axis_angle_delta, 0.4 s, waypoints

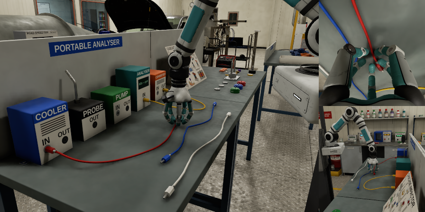R 489 -200 24, 0 0 -100, 17 -99 0, 35, tips 0 -26 145, 24 -8 145, 15 20 145, -14 20 145, -23 -8 145. Base. Camera 404 775 419, 16 -93 -32, -99 -17 0

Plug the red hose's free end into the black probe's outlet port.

position: 0.0 0.0 -0.8; rotation: -0.41 -0.86 0.32 0.2; gripper: 1.9; thumb: 0.0 0.8 0.1; index: -0.7 0.2 0.2; middle: -0.4 -0.5 0.2; ring: 0.4 -0.5 0.2; little: 0.5 0.2 0.2
base: 0.0 0.0 0.0
